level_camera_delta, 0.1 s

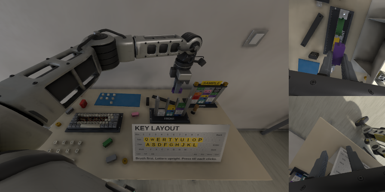R 443 297 41, 0 100 0, -64 0 -77, 44. L 159 317 367, 1 100 0, -2 0 -100, 21. Base. Head 19 45. Camera 556, 0 71 71, 100 0 0

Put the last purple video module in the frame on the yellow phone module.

R500500499500500500500 L501499499500500500479 B505500509
